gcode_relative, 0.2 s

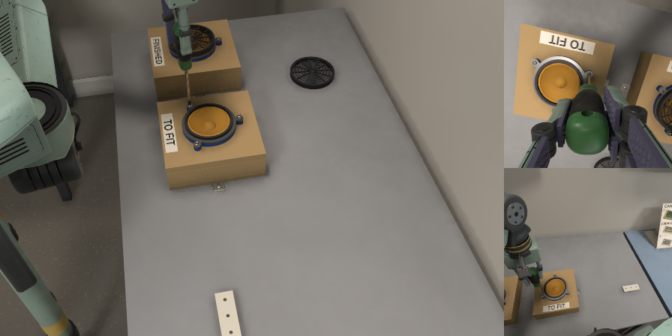R 541 37 257, 0 0 -100, 26 96 0, 31. Base. Camera 124 -688 873, 40 50 -77, 78 -63 0

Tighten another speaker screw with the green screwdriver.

G91 G1 X-0.3 Y-0.1 Z7.0 A0.1 B0.0 C5.1 S18.2
